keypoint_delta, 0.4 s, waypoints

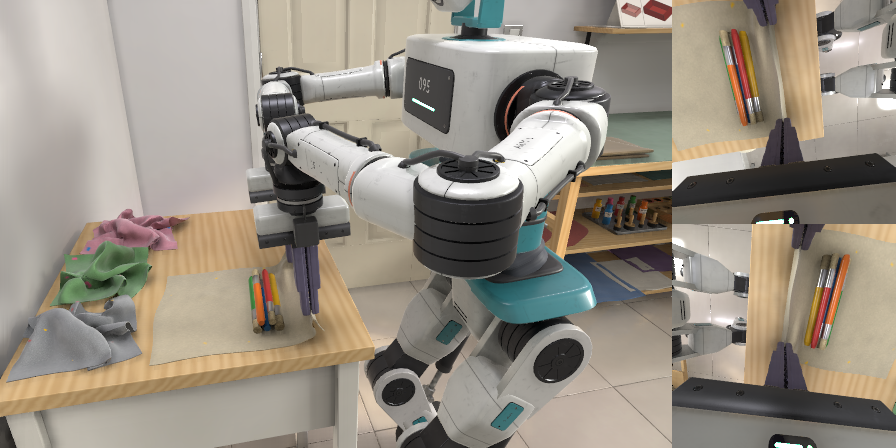R -76 423 800, 6 100 1, -97 6 -22, 2. L -39 423 635, 6 100 2, 97 -6 22, 2. Base. Camera 1270, 0 41 91, 100 0 0

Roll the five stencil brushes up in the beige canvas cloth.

R470481493518497504527499506 L470482493518496504527499506 B500500500
